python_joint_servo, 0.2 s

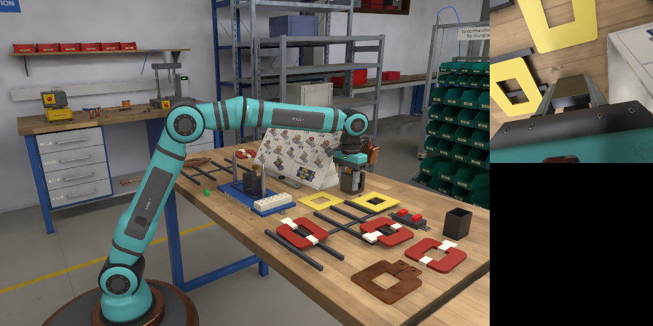R joints 44 22 76 0 82 -27, 653 -565 34, 0 0 -100, 29 96 0, 50. Base. Camera -437 -1020 495, 72 62 -31, 64 -77 -3
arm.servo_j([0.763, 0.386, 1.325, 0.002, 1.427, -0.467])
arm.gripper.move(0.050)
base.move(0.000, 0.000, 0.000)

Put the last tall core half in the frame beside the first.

arm.servo_j([0.764, 0.386, 1.317, 0.002, 1.436, -0.467])
arm.gripper.move(0.040)
